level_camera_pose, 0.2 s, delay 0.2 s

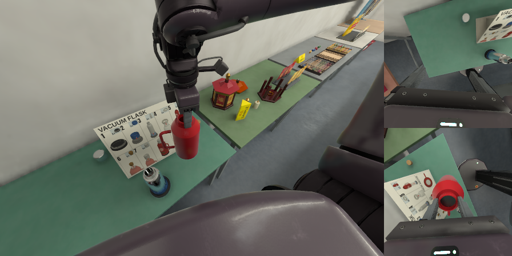R -20 285 263, 0 100 0, 28 0 -96, 47. L -538 210 50, 0 100 0, 95 0 31, 110. Base. Head -18 52. Camera 679, 0 79 61, 100 0 0
R495571316500600500528500404047 L365552263500600500595500531110 B500500500 E500500

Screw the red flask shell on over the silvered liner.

R476561302500600500506500400037 E501500
